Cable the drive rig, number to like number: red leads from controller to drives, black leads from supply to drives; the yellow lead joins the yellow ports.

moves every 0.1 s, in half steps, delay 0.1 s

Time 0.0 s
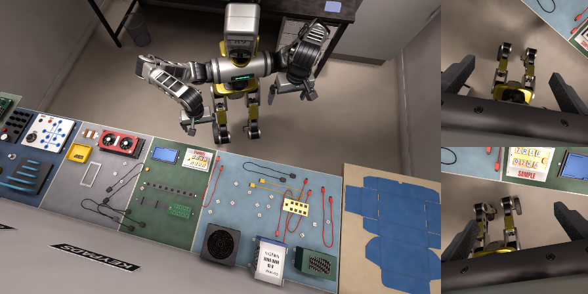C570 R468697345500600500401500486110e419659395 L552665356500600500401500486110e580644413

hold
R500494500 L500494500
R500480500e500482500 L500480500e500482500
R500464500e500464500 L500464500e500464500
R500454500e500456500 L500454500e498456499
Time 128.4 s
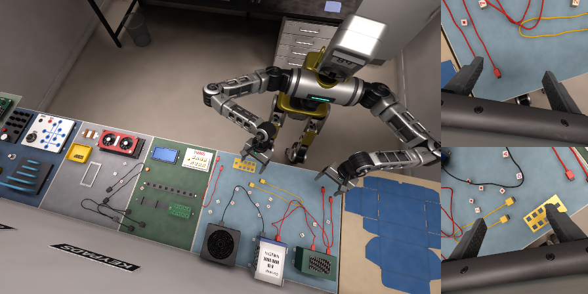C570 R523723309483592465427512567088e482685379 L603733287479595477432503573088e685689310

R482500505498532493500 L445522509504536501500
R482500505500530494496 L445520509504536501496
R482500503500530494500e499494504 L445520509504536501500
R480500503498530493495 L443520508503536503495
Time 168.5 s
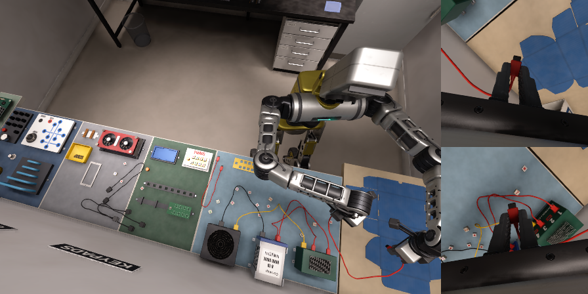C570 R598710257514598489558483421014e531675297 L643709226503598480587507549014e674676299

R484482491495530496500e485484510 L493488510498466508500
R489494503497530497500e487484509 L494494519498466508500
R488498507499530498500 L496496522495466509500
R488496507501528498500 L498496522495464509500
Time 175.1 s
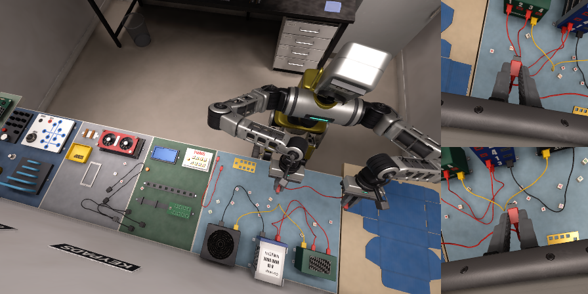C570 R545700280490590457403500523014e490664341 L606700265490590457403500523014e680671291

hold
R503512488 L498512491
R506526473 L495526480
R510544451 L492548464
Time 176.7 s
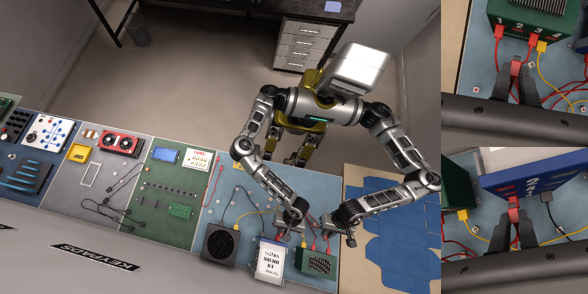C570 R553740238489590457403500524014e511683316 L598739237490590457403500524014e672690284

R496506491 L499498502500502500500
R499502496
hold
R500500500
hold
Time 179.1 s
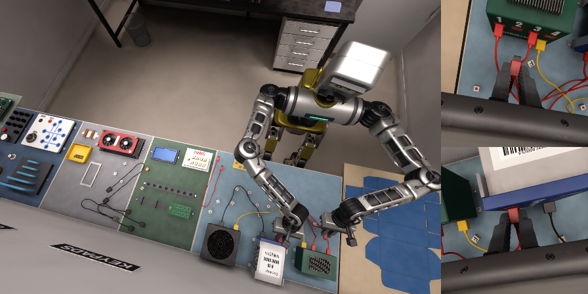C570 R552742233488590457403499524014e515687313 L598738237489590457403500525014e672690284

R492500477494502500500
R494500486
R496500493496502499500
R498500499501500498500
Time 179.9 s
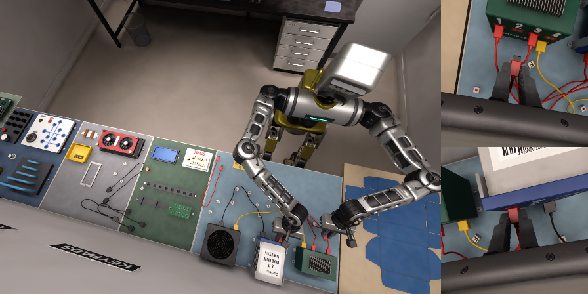C570 R552742233489590458403500525014e514686314 L598738237489590457403500525014e672690284

R499500502500502500505
hold
hold
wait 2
R501490502
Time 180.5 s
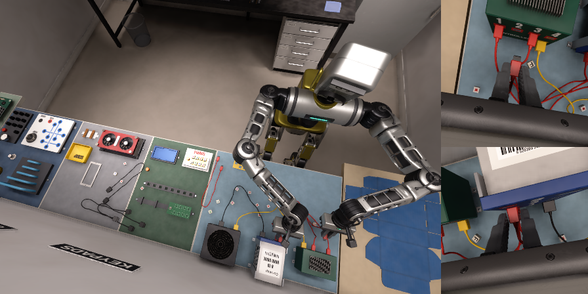C570 R552742234489590458403500525019e514686314 L598738237489590457403500525014e672690284

R500480508
R495470517e486476511
R488462526
R468454539
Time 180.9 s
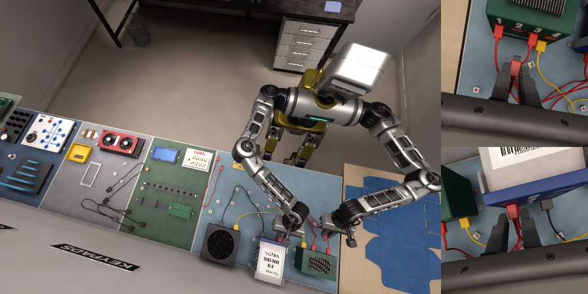C570 R552738235489590457403500525019e513684315 L598739237489590457403500525014e672690284

R449452552 L498500499
R441454560500500500500 L492502500
R444460565 L482508499
R453474568e442482556 L454522495
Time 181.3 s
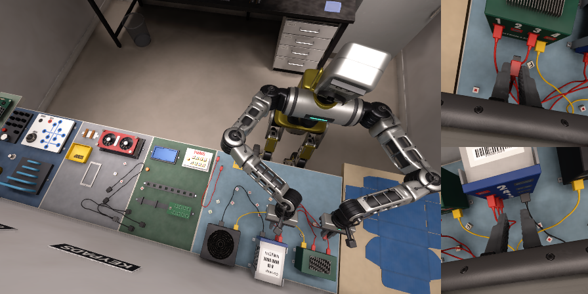C570 R542728246489590457403500525019e500678324 L598739237489590457403500525014e672690283

R463486568 L430532490
R473496563502498501500 L431534486
R480498553 L451530483
R486498540 L473524479
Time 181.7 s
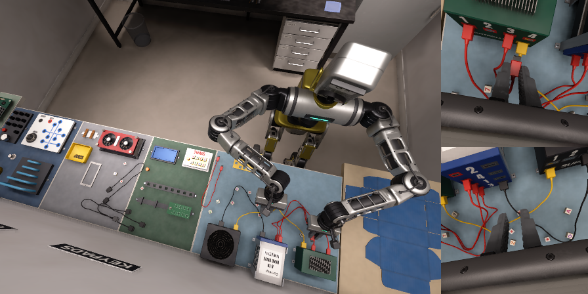C570 R534724261489590457403500525019e489676336 L585745235490590458403500525014e659693281

R489498530 L488518478
R491500522 L495514482
R494500515 L498510487
R496500507 L498506493
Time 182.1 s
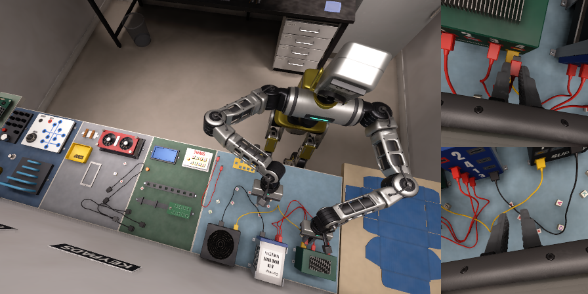C570 R531723268489590457403500524019e485677341 L581749230489590458403500525014e654695281

hold
L500500500
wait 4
L502500501
hold
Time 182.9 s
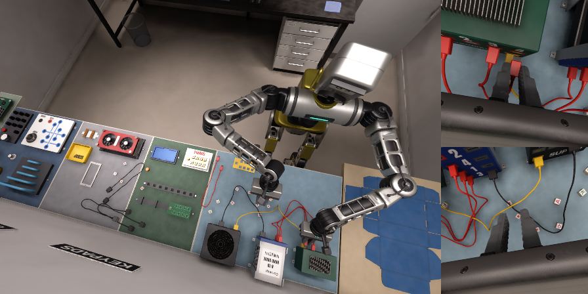C570 R531723269489590457403500524019e484677342 L581750229489590457403500525014e653696281

hold
hold
L499500498
L499500496500498500500
L498500493
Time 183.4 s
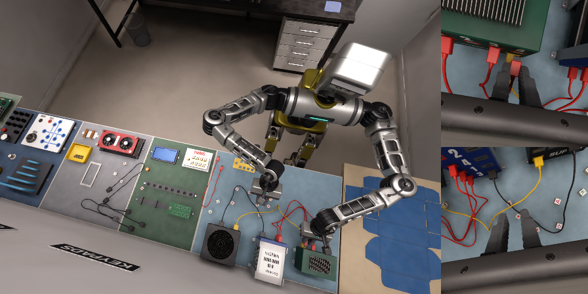C570 R531723269489590457403500524019e484677342 L581750229489590457403500525014e653696281

L497500489
L496500484498500501500
R501500498 L495500480495500503500
L495500474493500502500
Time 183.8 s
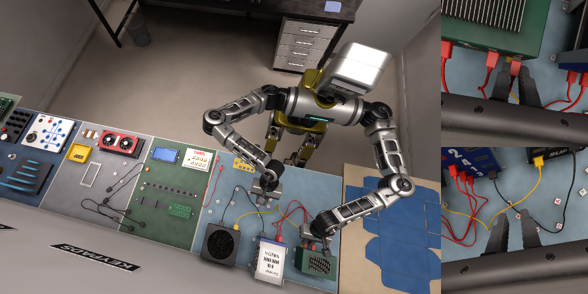C570 R531723269489590457403500524019e484677342 L581750228490590458403500524014e652696281

L494500471491500502500
L495500476493500502500
hold
hold
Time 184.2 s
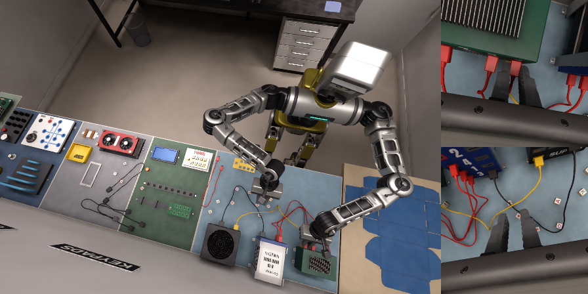C570 R531723269489590457403500524019e484677342 L580750226490590457403500524014e651697281

L495500474
L494500471491500504500
hold
hold
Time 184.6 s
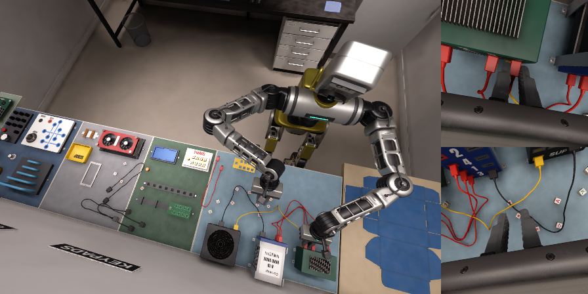C570 R531723269489590457403500524019e484677342 L580750226490590457403500524014e651697281

L496500478493500502500
L498500485495500503500
L500500494498500501500
Re500500500 L500500500499500502500e504492499
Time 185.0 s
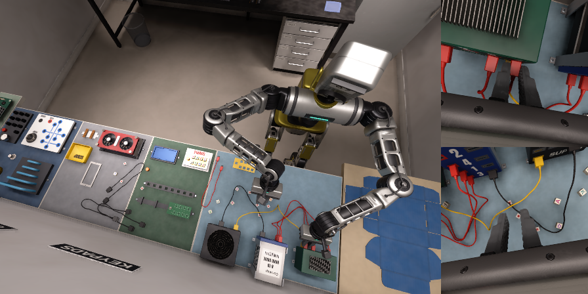C570 R531723269489590457403500524019e484677342 L580750226490590457403500524014e651697281

L499498502
hold
hold
L499498502500500500510
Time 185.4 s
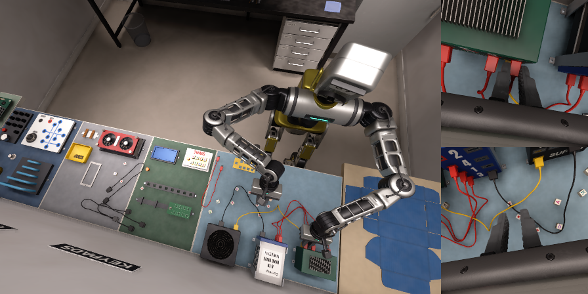C570 R531723269489590458403500524019e484677342 L580750226489590457403500524014e652696280

L499498502500500500505
hold
hold
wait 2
L501494502
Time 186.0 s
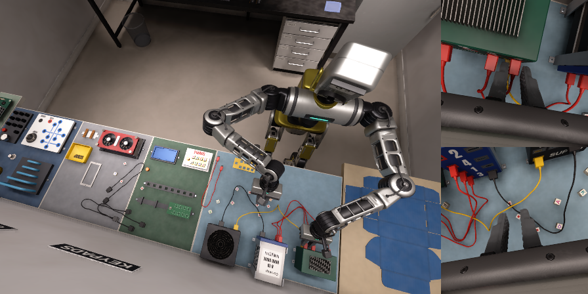C570 R531723269489590457403500524019e484677342 L580750227489590457403500524019e652696281

L502484507
L504470514
L506458521
R499500502 L511446534
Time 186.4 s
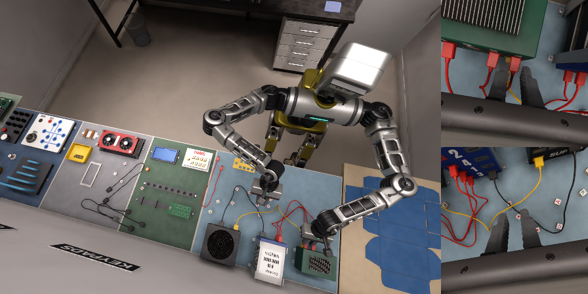C570 R531723269489590458403500524019e484677342 L581746228489590457403500524019e653694281

R499500504500500500516 L518436547502500501516
R497500510 L537442552
R495500517500500500533 L558456550501500498522e565470513
R491498522 L575470549
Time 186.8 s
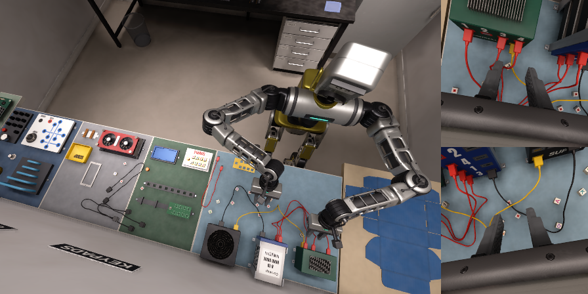C570 R530723270489590458403500524035e484677342 L585733238489590457403499524035e661688282

R488498526500500500522 L584478548500500500522
R490498526 L587480546502498501500
R490498528500500500521e486496527 L589480545502498499522
R490498528 L587480544
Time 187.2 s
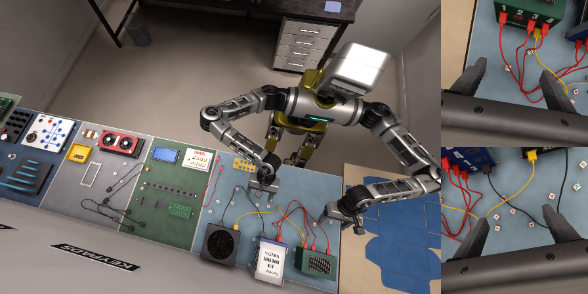C570 R528723275489590457403500524079e481678347 L603727248489590457403499524079e679685287

R490500526500500500510 L583480543500500500509
R492500521 L565486534
R494500513 L545490524
R496500505 L524496511
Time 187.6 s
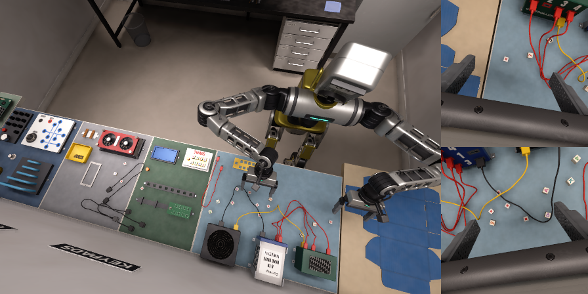C570 R526723281489590457403500524110e478678352 L620723257489589457403499524110e696685296

hold
hold
hold
hold
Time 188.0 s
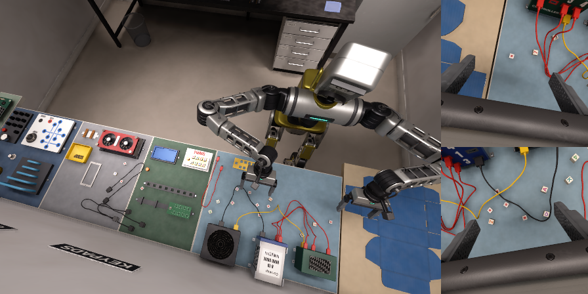C570 R526723282489590457403500524110e478678353 L623722258489590457403500524110e698685298

B498500495
B495500485
R499500502 B491500474
R497500503 L498500501 B487500464
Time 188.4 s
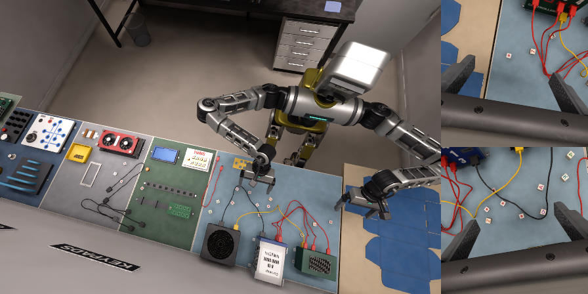C570 R523723285488590458404500527110e478678356 L620723259488590458404499526110e697685297

L498500501 B483501455
B480501446
B478501439
R499500502 B476502433
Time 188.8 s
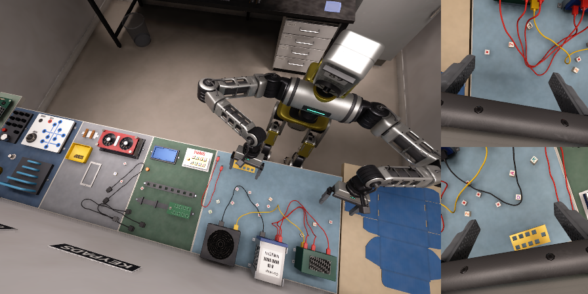C570 R512723305482590460409500541110e478678380 L604723265482590460408499540110e687685291

B474502428
L500498500 B472502424
B471502422
L499500502 B471502422
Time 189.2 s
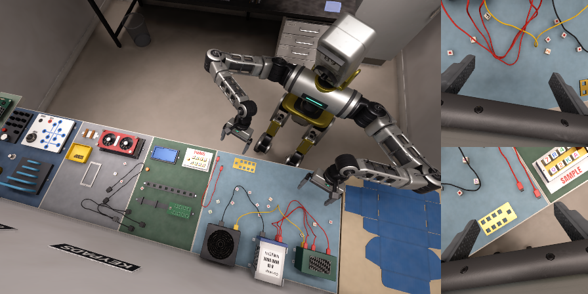C570 R502723338473590465420500560110e484678418 L582722278473590465420500560110e669685285

B472502423
B473502425
B475502429
B476502434
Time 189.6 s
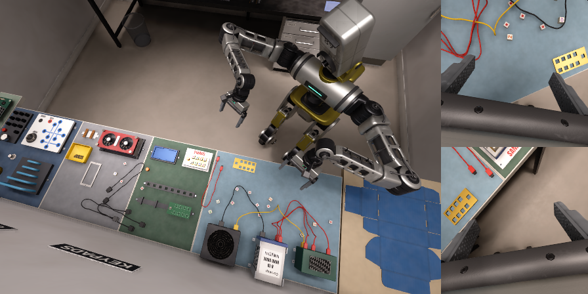C570 R499723374466590472436500577110e501678456 L563723297466590472436500577110e649685284

B478501440
B481501447
B485501456
B488500466
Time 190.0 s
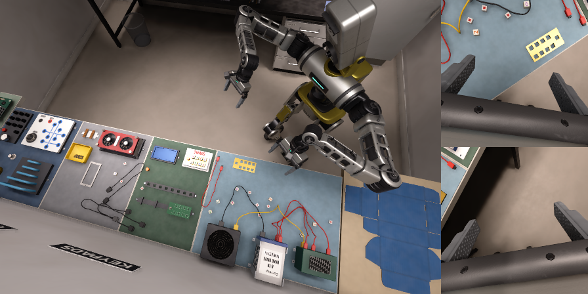C570 R503723401461590478451500587110e520678483 L552722314462590478450500587110e633685286

L501500496 B491500476
R501500498 B495500486
R499500496 B500500494
B507500493
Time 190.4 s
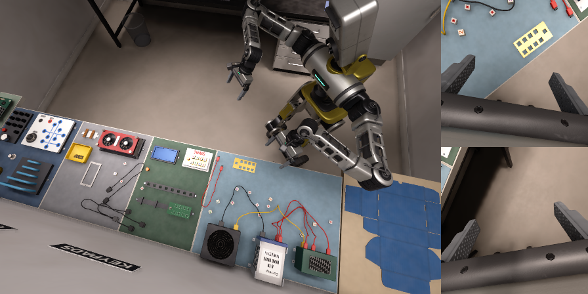C570 R505723410460590481457500590110e529678492 L549722320460590481456500590110e627685287

B515500485
B524499474
B532499464
R499502502 B540498456
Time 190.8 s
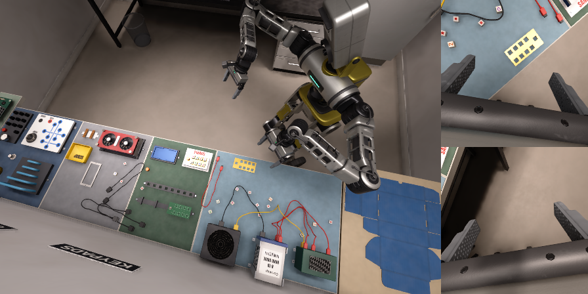C570 R498723414459590484462500593110e527678494 L537722322459590483461499592110e616685285

B547498448
R498500501 L498502501 B553497441
B558497436
B563496431
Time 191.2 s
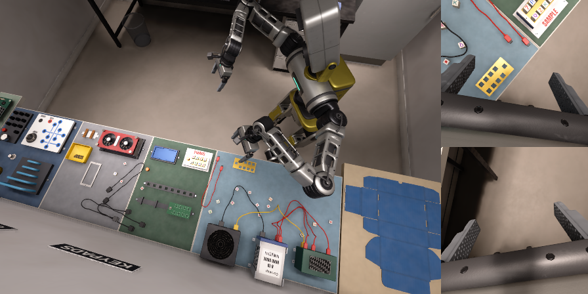C570 R480723428457590491478500598110e522678502 L502723331457590490477499597110e577685281

B566495427
R499502502 L498500501 B568495425
B568495424
B568495425
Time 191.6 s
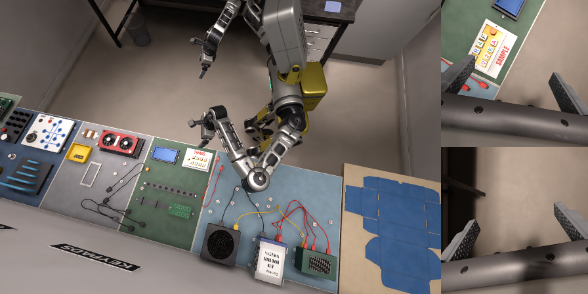C570 R458723451456590500500500600110e517678513 L458723351456590500500500600110e522685286

B567495426
B565496429
B561496432
B556497438
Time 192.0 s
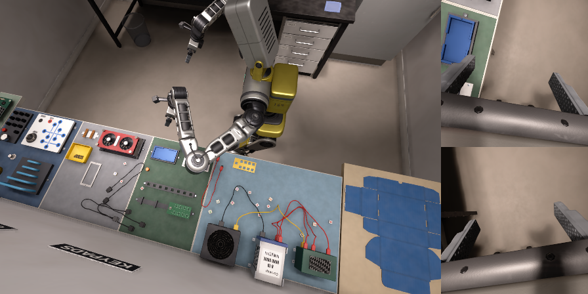C570 R443723479457590510523500597110e514678526 L421723381457590510522500598110e467685304

B550497444
L502498499500500500500 B544498451
B537499459
B529499468
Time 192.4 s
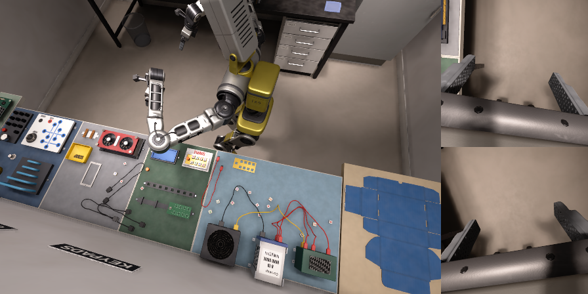C570 R436723501459590517538500592110e514678537 L398723408460590517538500593110e429685326

R501498498 B521499477
R501498498 B512500486
L501500496 B505500496
B503500506
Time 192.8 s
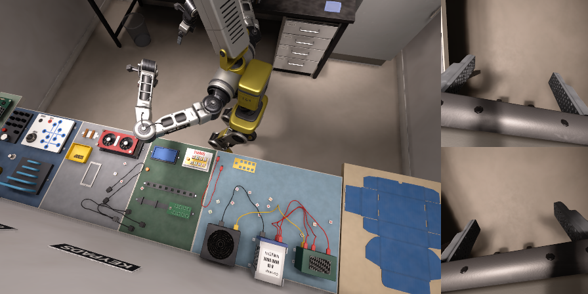C570 R435723509461590520544500590110e514678541 L391723419461590519543500590110e414685337

B506500517
B511501526
R496502499 B517501536
L499500498 B521501544
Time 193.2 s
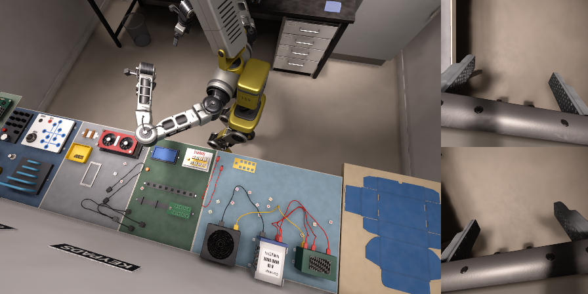C570 R426723505459590517539500592110e506678542 L388723413459590517538500593110e415685333

R496500499 B524501552
B527501559
R499500498500498500500 L500500500500498500500 B530502566
B532502571
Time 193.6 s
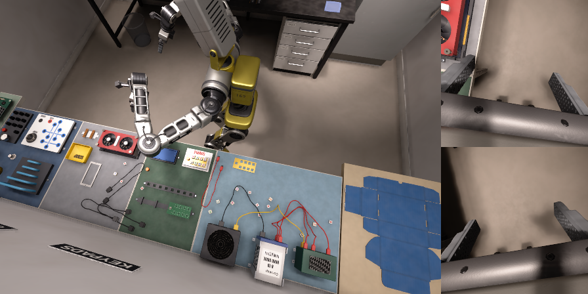C570 R402723493457590510523500597110e477678542 L380722395457590510522500598110e420685322

B533502575
L501500498 B535502578
B535503579
B535503579
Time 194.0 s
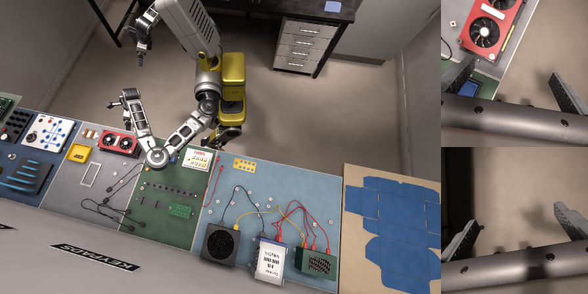C570 R372723469456590500499500600110e435678535 L374722369456590499498500600110e429685308

B535503578
B534502576
B532502572
B530502567
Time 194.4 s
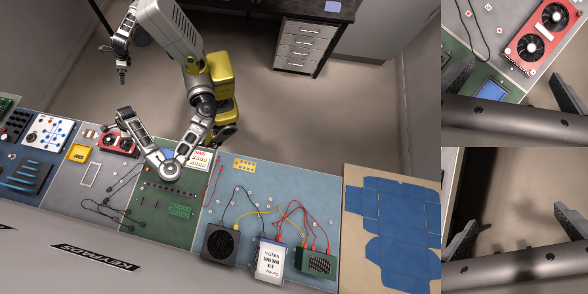C570 R349723439457590489475500597110e394678517 L374723342457590489474500597110e442685295

B528502561
B524501554
B520501546
R501498502 B517501538
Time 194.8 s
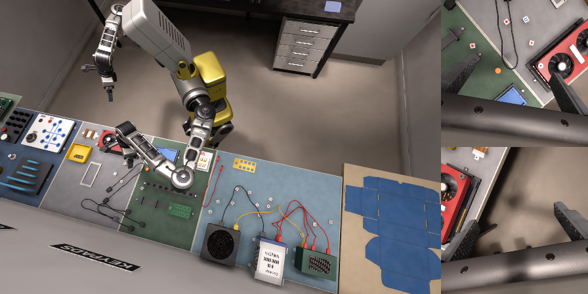C570 R336723412460590482458500591110e365678496 L379723322460590482457500590110e455685288

L499500502 B513500529
R499500502 B508500519
B504500509
L501498502500502500500
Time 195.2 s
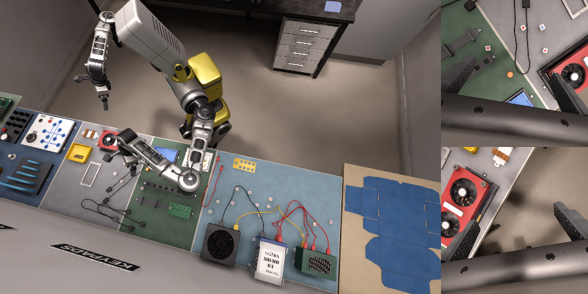C570 R332723400462590479451500587110e352678485 L382723313462590479450500587110e461685285

R501500502
hold
R500500500
hold
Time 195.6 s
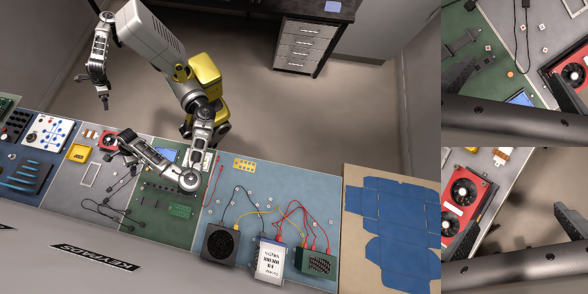C570 R333723401461590479451500587110e352678485 L382722314462590479451500587110e461685285

hold
hold
R496500505500502500497 L492506491500498500497
R492500512500502500489 L480516482500496500489
R486500521500504500500 L463530468500494500500
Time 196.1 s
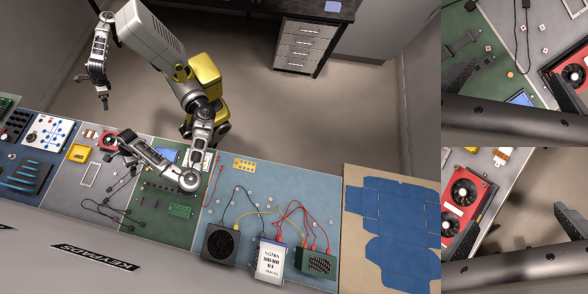C570 R332723401461590479452500587107e352678485 L381723313462590479451499587110e461686285

R481500528500508500491 L451538454500490500480
R478500533500510500500 L442544448500488500500
R475500534500508500490 L439548445500488500482
R475500534500508500500 L440548443498488499500
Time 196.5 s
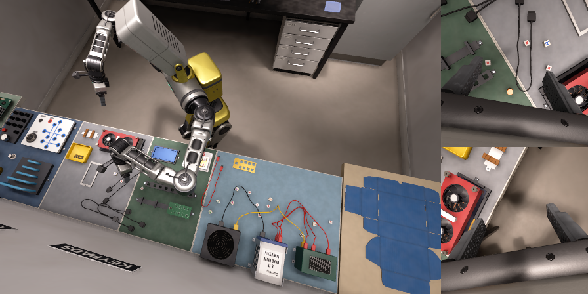C570 R328723407460590481456500590090e354680489 L371731304464590476445499583090e455689286

R475500534500508500491 L440548443498488501491e459514511
R477500535500510500500 L440548443499488502500e459514513
R477500537500510500492 L440548443500488500492e449520518
R475500534500508500500 L440548447500488500500e448520522
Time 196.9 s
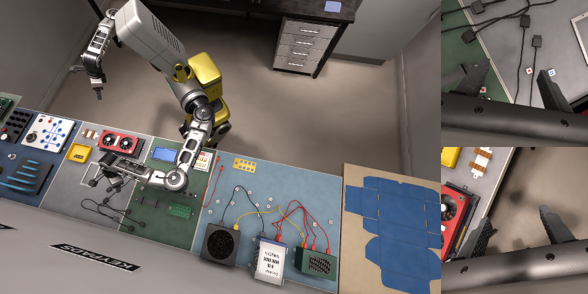C570 R323723414459590483462500592071e356682495 L358741291466590473437500578071e446693288

R478500531500508500497 L446542451499490502497
R485500523500506500500 L459530463499492502500
R490498514500504500500 L474518476
L486508490499498502500
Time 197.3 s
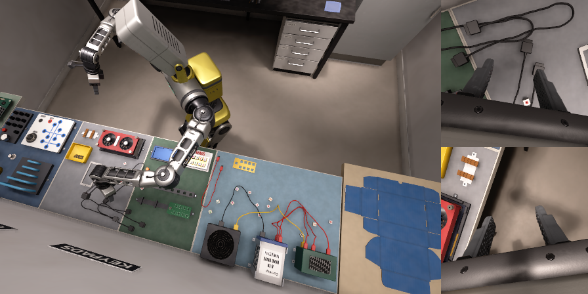C570 R319723421458590485467500594060e359684498 L346751281469590470431500573060e436697293

R499500502
hold
hold
L490512497498500499493
